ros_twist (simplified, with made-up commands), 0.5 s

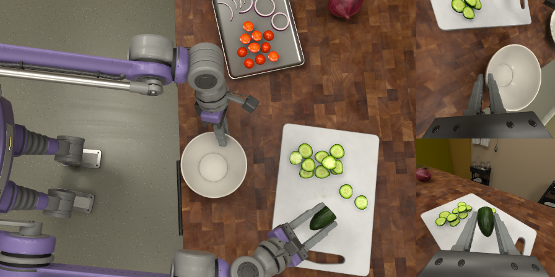R 861 -17 89, 72 58 -38, 63 -78 0, 36. L 617 131 66, 23 -40 -89, -16 -92 37, 11. Camera 599 -17 1032, -2 15 -99, 99 13 0

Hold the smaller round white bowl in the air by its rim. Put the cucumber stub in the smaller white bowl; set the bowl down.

right_twist: {linear: {x: -0.149, y: 0.032, z: 0.158}, angular: {x: -0.27, y: 0.27, z: 0.21}}
right_gripper: {position: 0.031}
left_twist: {linear: {x: 0.000, y: 0.000, z: 0.061}, angular: {x: -0.01, y: 0.00, z: 0.00}}
left_gripper: {position: 0.000}
